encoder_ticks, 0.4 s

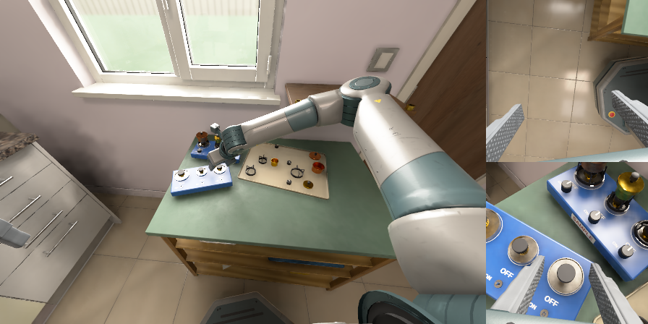R joints 98 22 -111 110 -124 58 77, 658 8 852, 50 24 -83, 44 -90 0, 65. L joints 0 89 31 133 111 -113 47, 331 466 1025, 0 0 -100, 0 -100 0, 128. Torso joints 621. Base. Head -10 43. Camera 136 -12 1351, 71 -12 -69, -17 -99 0
3163,2299,781,3305,632,2703,2920,65,2048,3056,2400,3564,3314,763,2585,128,621,0,0,2048,1939,2541

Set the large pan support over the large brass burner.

3185,2319,789,3322,656,2707,2904,66,2048,3056,2400,3564,3314,762,2586,128,622,0,0,2048,1939,2541
